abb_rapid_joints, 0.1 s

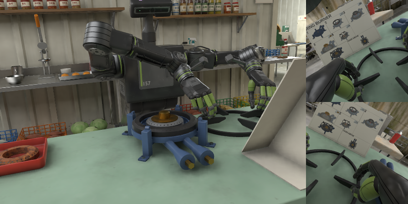R joints 114 11 -107 118 -123 72 -59, 429 72 51, 13 23 -97, 99 0 13, 20, tips 16 31 123, 23 66 124, 7 67 124, -10 40 65, -21 39 59. L joints 80 85 -74 133 -115 57 -122, 428 274 52, 14 -22 -97, -99 1 -14, 25, tips 15 -28 124, 21 -67 125, 4 -68 125, -12 -67 121, -27 -69 110. Torso joints 260. Base. Camera 1195 -368 325, -92 29 -25, 31 95 -5
T_ROB_R: MoveAbsJ [114.5,11.4,-107.4,118.2,-122.6,72.2,-59.1], vmax, fine, tool0;
T_ROB_R: g_MoveTo 19.8;
T_ROB_R: Set_thumb [15.7,31.4,122.7];
T_ROB_R: Set_index [23.3,65.6,124.4];
T_ROB_R: Set_middle [6.5,66.7,123.8];
T_ROB_R: Set_ring [-9.9,40.4,65.0];
T_ROB_R: Set_little [-21.4,39.3,59.1];
T_ROB_L: MoveAbsJ [79.6,85.0,-73.6,132.8,-115.1,56.8,-122.1], vmax, fine, tool0;
T_ROB_L: g_MoveTo 24.6;
T_ROB_L: Set_thumb [15.3,-27.9,123.6];
T_ROB_L: Set_index [20.7,-67.0,125.0];
T_ROB_L: Set_middle [4.0,-68.1,125.0];
T_ROB_L: Set_ring [-12.3,-67.1,121.1];
T_ROB_L: Set_little [-27.2,-69.1,109.6];
Set_torso [260.4];
Set_base [0.0,0.0,0.0];

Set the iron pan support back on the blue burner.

T_ROB_R: MoveAbsJ [112.4,10.5,-108.9,118.2,-125.3,72.5,-57.1], vmax, fine, tool0;
T_ROB_R: g_MoveTo 14.9;
T_ROB_R: Set_thumb [14.7,30.4,124.7];
T_ROB_R: Set_index [23.4,63.6,125.4];
T_ROB_R: Set_middle [6.6,64.7,125.8];
T_ROB_R: Set_ring [-9.9,40.4,66.0];
T_ROB_R: Set_little [-21.4,39.3,60.1];
T_ROB_L: MoveAbsJ [77.2,85.5,-75.1,133.1,-118.7,54.1,-121.0], vmax, fine, tool0;
T_ROB_L: g_MoveTo 10.7;
T_ROB_L: Set_thumb [16.3,-41.9,119.6];
T_ROB_L: Set_index [20.7,-58.9,123.0];
T_ROB_L: Set_middle [4.0,-64.1,124.0];
T_ROB_L: Set_ring [-12.3,-63.1,122.1];
T_ROB_L: Set_little [-27.2,-65.8,109.6];
Set_base [-0.1,0.0,0.0];
